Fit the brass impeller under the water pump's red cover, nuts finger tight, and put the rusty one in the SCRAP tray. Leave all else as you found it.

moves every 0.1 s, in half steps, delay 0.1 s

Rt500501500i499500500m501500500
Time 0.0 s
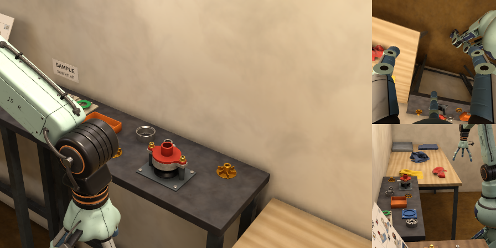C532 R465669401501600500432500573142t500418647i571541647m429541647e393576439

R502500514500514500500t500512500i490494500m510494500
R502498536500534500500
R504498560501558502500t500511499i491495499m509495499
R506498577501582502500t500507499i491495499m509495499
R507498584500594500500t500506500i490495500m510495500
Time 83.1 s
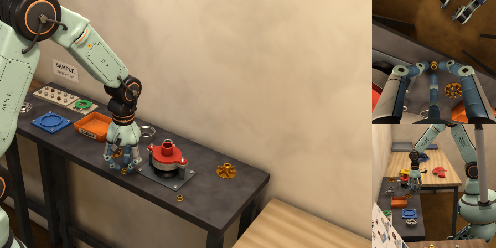C532 R464705524500600500423500564028t500477647i519511647m481511647e422581480

R523398499500526500500
R537398500500528500500
R561418503498530501500
R585440503498530501500
R596476504500528500500
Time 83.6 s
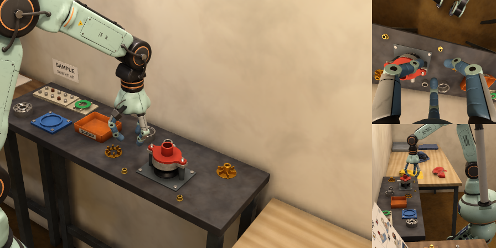C532 R473679524500600500440500580048t500468647i527516646m472516646e416576472

R590508503500524500500
R571520502500516500500
R547520502499510498500
R521512500
hold
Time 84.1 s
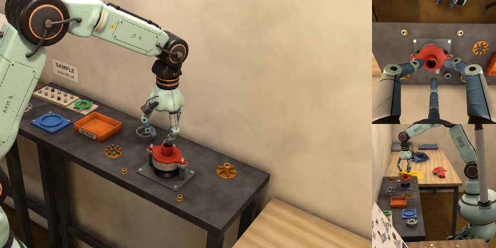C532 R494679524499600500457500590048t500468647i527516646m472516646e428583478

R500500500
hold
R500504500
R500526500
R502546499502502499500
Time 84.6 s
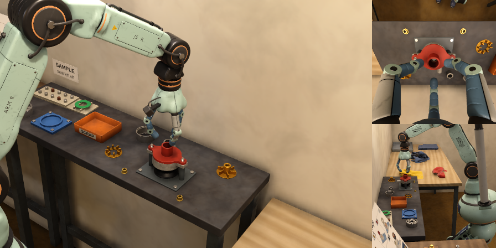C532 R495680524500600499457500590048t500468647i527516646m472516646e429583479

R503546500
R500536500
R500520500
hold
hold
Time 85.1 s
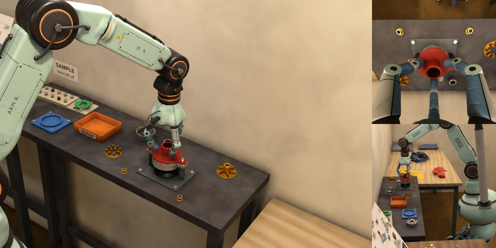C532 R495690524500600500458500591048t500468647i527516646m472516646e432585481

Rt500505500i496498500m504498500
hold
Rt500505500i496498500m504498500
Rt500505500i496497500m504498500
Rt500505500i496497500m504498500
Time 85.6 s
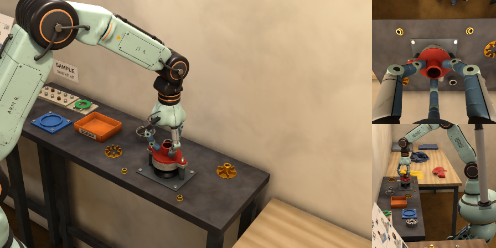C532 R495690524500600500458500591039t500473647i524514646m476514646e432585481

Rt500505500i496498500m504498500
Rt500501500i496498500m504498500
Rt500499500i501500500m504498500
Rt500504499i496498499m503498499
Rt500511496i489494495m510494495
Rt500513495i485492493m513492493
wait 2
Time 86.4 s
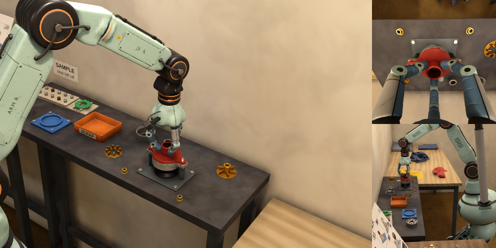C532 R495690524500600500458500591029t500478646i520512646m481511646e432585481

hold
R500476500
R503448497
R519424486
R542414472t500511495i486491493m514493493
R568430454t500513494i484490491m516492492
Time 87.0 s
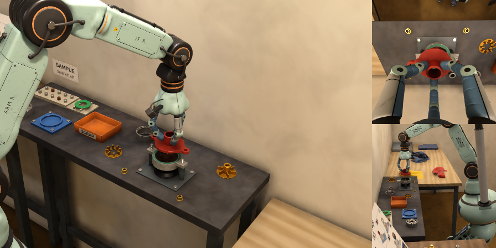C532 R496680523501600500458500591029t500478646i520512646m481511646e430583478

R586460441t500514493i482489490m517491491
R592502435498498501500t500515494i481489490m518490491
R586540438
R573574450500500500500
R553596464
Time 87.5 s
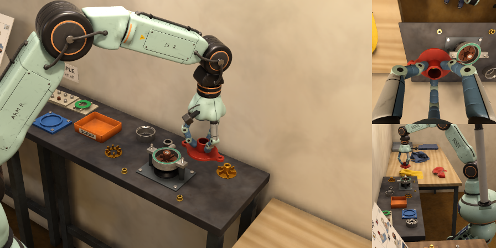C532 R521676506499600500457500590028t500479646i520512646m481511646e441589476

R534610475
R519610486
R508588493
R502562499
R497536500
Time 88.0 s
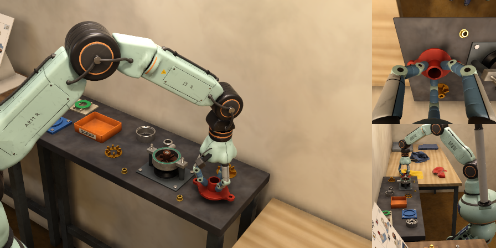C532 R528703501499600500457500590028t500479646i520512646m481511646e454599477

R498520501
R500506500500498500500
hold
R500504500500500500500
hold
R500500500t500514493i481489490m518491491
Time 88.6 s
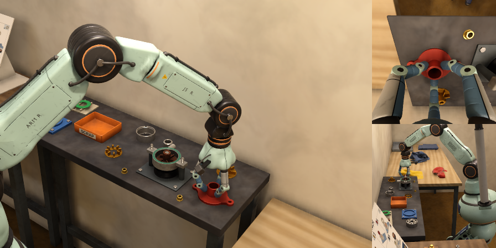C532 R528706501500600500456500590028t500479646i520512646m481511646e455601478

hold
hold
R500500500
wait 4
Rt500513494i482489491m518492491
Rt500507497i491495496m509496496
Rt500499500i500500501m499500500
Rt500498500i502501500m498501500
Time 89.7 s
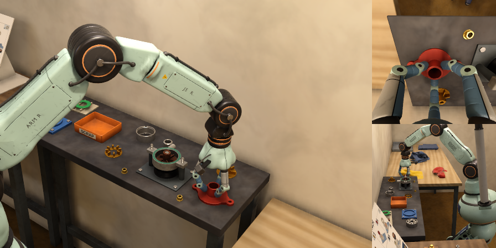C532 R528706501500600500456500590030t500478646i521513647m481512646e455601478

Rt500496500i503502500m496502500
Rt500491500i507504499m493504500
Rt500491500i507504499m493504500
Rt500494500i504502500m495502500
hold
hold
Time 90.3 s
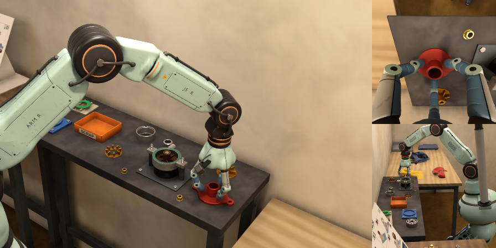C532 R528706501500600500456500590047t500468646i528517646m473516646e455601478

R500482500t500504500i497497500m503498500
R497460503500502500500i496497500
R488434508500514500500t500504500m503498500
R476418515500528500500t500504500i496498500m503498500
R454422532500540500500t500504500i496498500m503498500
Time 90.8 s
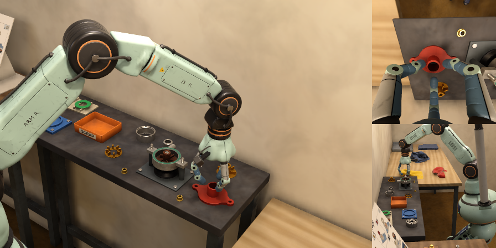C532 R527698502500600500461500592041t500472646i525514646m475515646e452597477

R433438548500546500500m503498500
R420462557500548500500i497498499m503498499
R412480561500548500500t500507498i491495497m509495497
R414494559498544501500t500502499i497498499m502499499
R424504553500538503500t500506498i492496497m507496497
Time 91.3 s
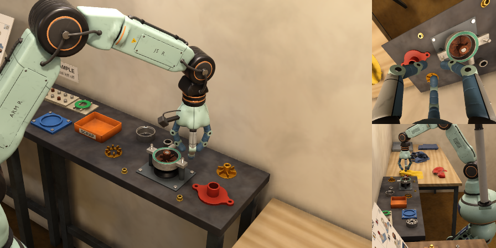C532 R508683514501600500502500600029t500477646i519511645m480512645e436587478

R443510542501528502500t500496501i505503502m497502502
R464510526501516502500i505503502
R482506513501508502500t500496502
hold
R500502500500500500500
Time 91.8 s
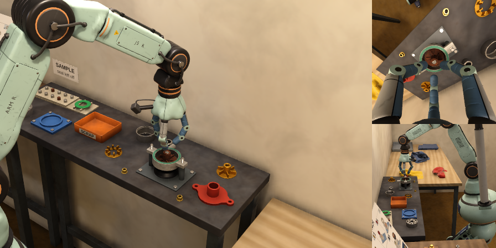C532 R495685524500600500524500597030t500476646i520512646m480511646e430584480

hold
R500504500
R500522500
R500542500
R500544500
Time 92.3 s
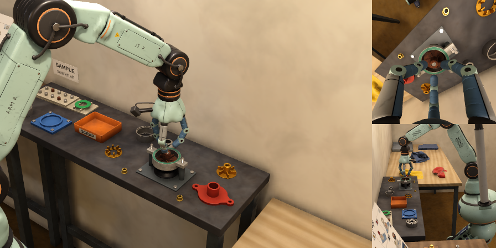C532 R494688524500600500525500597031t500476647i521512646m480512646e431585480

R500534500
R500518500
hold
hold
Rt500505500i496498500m504498500
hold
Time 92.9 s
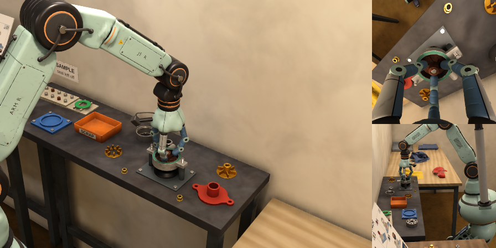C532 R495695524500600500524500597031t500476647i521512646m480512646e433587482

Rt500505500i496498500m504498500
Rt500505500i496497500m504497500
Rt500505500i496497500m504498500
Rt500501500i496497500m504497500
R500500500t500502499i499500500m501499500
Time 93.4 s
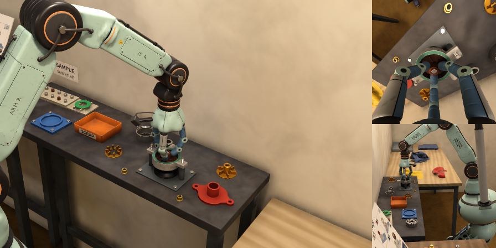C532 R495694524500600500524500597019t500483648i515509647m485509647e433587482

Rt500515492i483490490m517490490
Rt500528483i469482475m531482475
Rt500536474i461477461m540477461
Rt500534476i462477463
Rm538477463
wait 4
R500496500
hold
hold
R498484501
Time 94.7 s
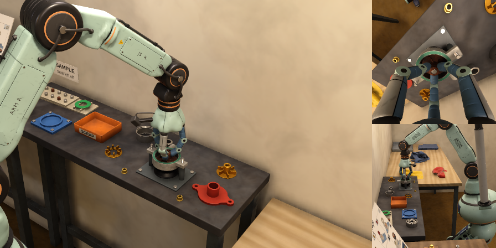C532 R495695524500600500524500597015t500485646i513508646m487508646e433587482

R498472501
R500466500
R500462500
R498454501500502500500
R491436508500504500500
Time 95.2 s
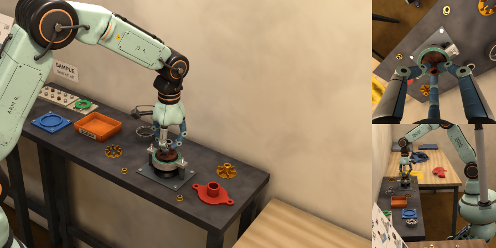C532 R495688524500600500525500597015t500485646i513508645m487508646e432585481

R467434532500512500500
R441452557500520500500
R423472576500526500500
R414486583500530500500
R411498586500532500500
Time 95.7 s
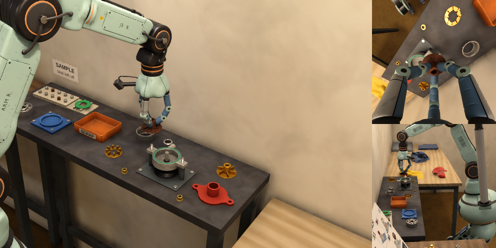C532 R480675538501600500541500591015t500485646i513508645m487508646e424581480

R409508587501532502500
R409518587501534502500
R409524587501534502500
R415532585501532502500
R415542582501532502500
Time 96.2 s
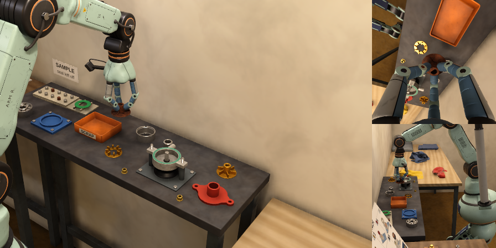C532 R456679562501600500567500574015t500485646i513508645m487508646e419583489

R424554574501528502500
R433562564501524502500
R459560541501518502500
R483548517503510500500
R495528504
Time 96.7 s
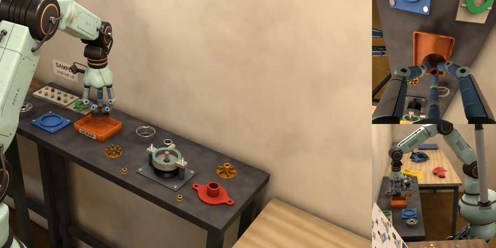C532 R439693578500600499582500557015t500485646i513508645m487508646e417591504

hold
R502500499500500500500
hold
R500502500
R495516497
R490532495
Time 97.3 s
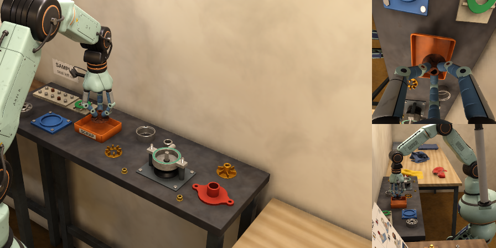C532 R439696578500600500582500557015t500485646i513508645m487508646e417592505

R493538495
R497534497
R500524500
R500512500
R500506500
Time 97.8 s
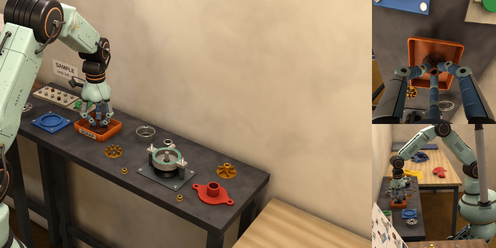C532 R437705578500600500582500557015t500485646i513508645m487508646e417595508

hold
hold
hold
Rm537476463
hold
hold
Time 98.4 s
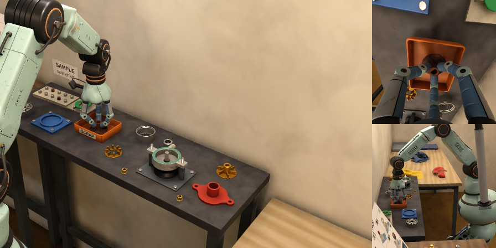C532 R437706578500600500582500557015t500485646i513508645m487508646e418595508

hold
R500502500
R500504500
R500500500
hold
R500500500
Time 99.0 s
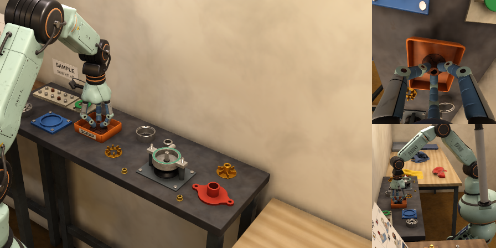C532 R437706578500600500582500557015t500485646i513508645m486508646e418595508

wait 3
Rt500531479i464478467m537478465
Rt500516491i480488487m521487486
Rt500499500i500500501m500500501
Rt500498500i502501500m498501500
Rt500496500i503502500m497502500
Rt500495499i506503499m495503499
Rt500494500i506503500m494504500
Rm496503500
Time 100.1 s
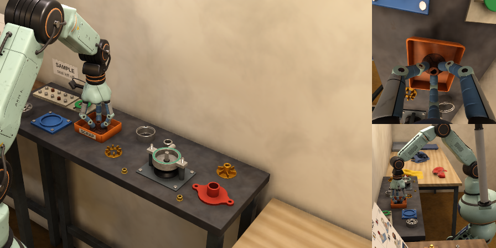C532 R437706578500600500582500557023t500480646i516510646m483509646e418595508

Rt500498501i502501501
hold
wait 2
R502474499
R509448495
R540436481500502500500
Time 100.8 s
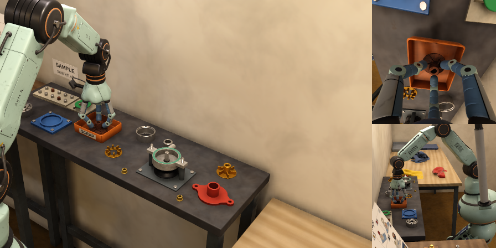C532 R438704578500600500582500557032t500476647i520512646m479512646e417594507

R573438465
R598454454500502500500
R608472448500504500500
R613486444
R614492445500504500500
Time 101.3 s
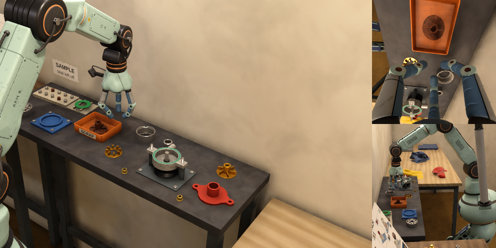C532 R458690568500600500584500555032t500476647i520512646m479512646e422589498

R614498445
R616502444499504498500
R616506444499504498500
R614508445499504498500
R614512445
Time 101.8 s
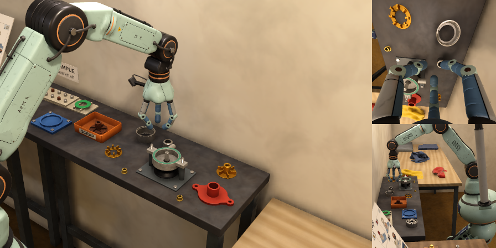C532 R490689552500600501585500552032t500476647i520512646m479512646e435593494

R613512447499502498500
R613514447499504498500
R614516445
R610516447500504500500
R603516450
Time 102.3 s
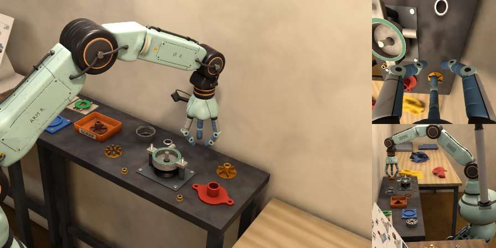C532 R521693537499600500587501550032t500476647i520512646m479512646e452605492

R579512463500502497500
R553508475
R525504489
hold
hold
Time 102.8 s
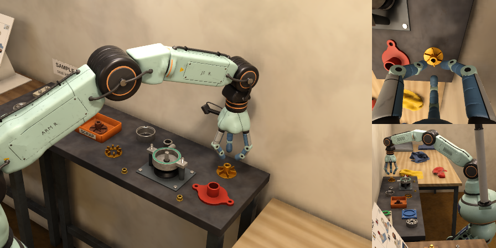C532 R540695528500600500588500548032t500476647i520512646m479512646e464618489

hold
hold
R496524498500496500500
R492548499500494500500
R494548500500496500500
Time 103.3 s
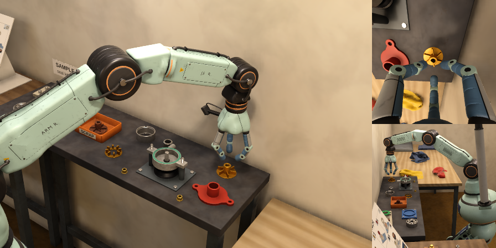C532 R540697527500600500587500549032t500476647i520512646m479512646e463618489

R497536500
R500520500
hold
hold
hold
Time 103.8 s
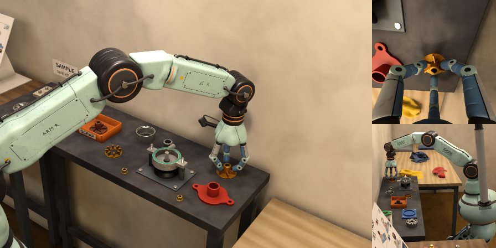C532 R539706528500600500586500551032t500476647i520512646m479512646e464619490

Rt500505500i496498500m503498500
hold
Rt500505500i496498500m503498500
Rt500505500i496497500m504498500
Rt500505500i496497500m503498500
Rt500505500i496497500m504498500
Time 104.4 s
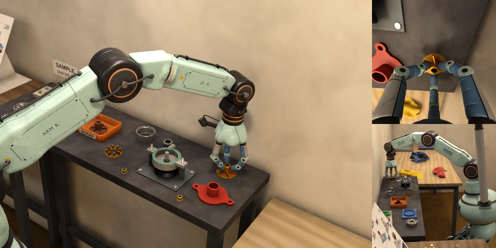C532 R539706528500600500586500551021t500482647i516509647m483510646e464619490

Rt500500499i499500500m504498501
Rt500506497i494496496m505497497
Rt500515492i483490489m516490490
Rt500518491i478487486m520488486
Ri480488487m519489488
Ri480488488
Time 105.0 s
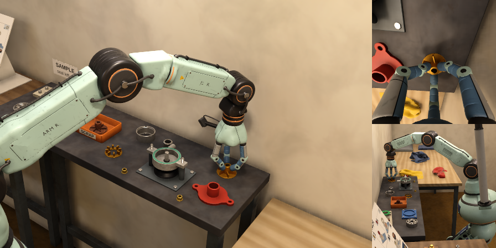C532 R539706528500600500586500551016t500485646i514508646m485509646e464619490

hold
hold
R500476500
R494452500500504500500
R472430498500522500500
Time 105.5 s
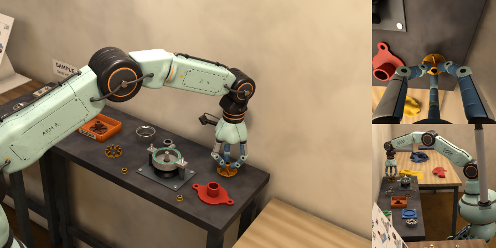C532 R539702528500600500586500550016t500485646i514508646m485509646e464619490

R444420496500542500500t500517491i479487486m520488487
R418424494500556500500t500520489i476486484m522486485
R403440492500562500500t500522488i474485482m525485483
R394452491500566500500t500523487i473484480m526484481
R389462491498566501500
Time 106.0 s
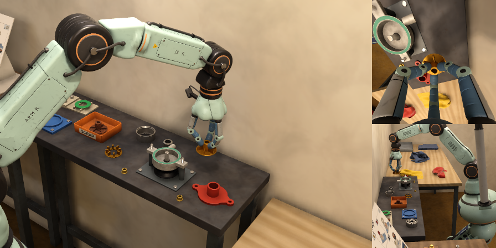C532 R519684526501600500600499506015t500485646i513508646m485509646e449599486

R391482491498560501500t500522487
R401500493500552503500
R435518496500536503500
R469530498498520501500
R492522499500508500500
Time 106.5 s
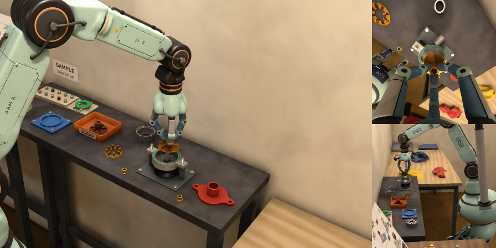C532 R495683524500600500592500460015t500485646i513508646m485509646e430584479

hold
hold
R500500500
R500504500500502500500
R500508500500504500500
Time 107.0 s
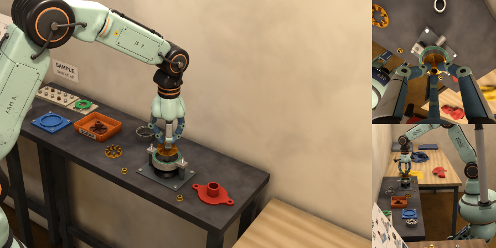C532 R494685524500600500591500459015t500485646i513508646m485509646e430584480

R500508500
R500508500500502500500
R500510500
R500510500
R500508500
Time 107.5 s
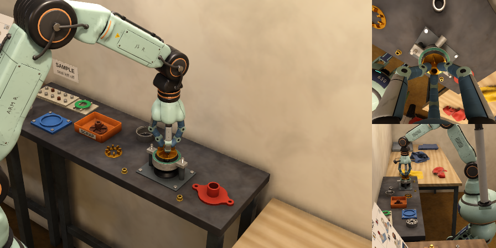C532 R494688524500600500590500456015t500485646i513508646m485509646e431585480

R500510500
R500512500
hold
R502508499
hold
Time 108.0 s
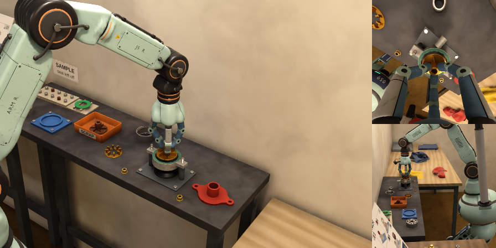C532 R494689524500600500590500456015t500485646i513508646m486509645e431585481

R500508500
hold
R500508500t500521488i475484482m526485482
R500516500t500520489i476484483m525486483
R500526500
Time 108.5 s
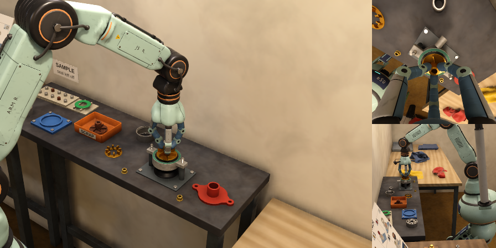C532 R494690524501600500590500456015t500485646i513508646m486509645e432585481

R502530499t500519489i477485484m523486484
R502528499498498501500
R500526500498492501500t500519490i477487485m522487486
R500524500500490500500m521487486
R500524500500506500500t500519490
